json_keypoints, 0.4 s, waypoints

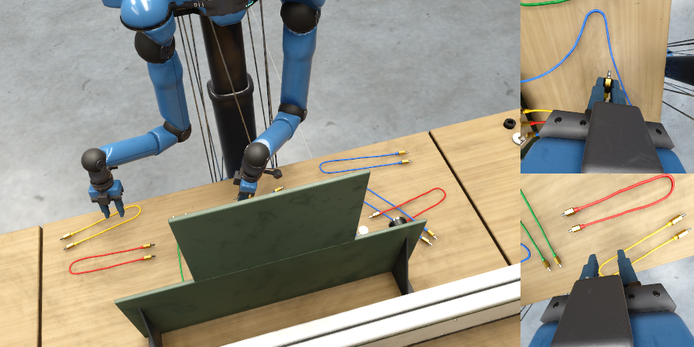R 298 -490 132, 25 -4 -97, -17 -99 0, 37. L 365 -66 144, -2 -28 -96, -96 28 -6, 16. Base. Camera 1206 -140 1473, -57 10 -82, 24 97 -6
{"right": {"points": [267.4, -485.0, 247.9, 302.9, -461.8, 132.0, 293.0, -518.4, 131.9]}, "left": {"points": [367.1, -31.9, 258.6, 347.6, -60.7, 142.4, 381.6, -70.7, 144.6]}, "base": [0.0, 0.0, 0.000]}

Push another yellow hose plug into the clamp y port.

{"right": {"points": [267.5, -485.2, 247.8, 302.9, -462.0, 131.9, 293.0, -518.6, 131.7]}, "left": {"points": [396.2, -3.2, 311.7, 407.5, -36.0, 196.3, 426.4, -29.5, 198.1]}}
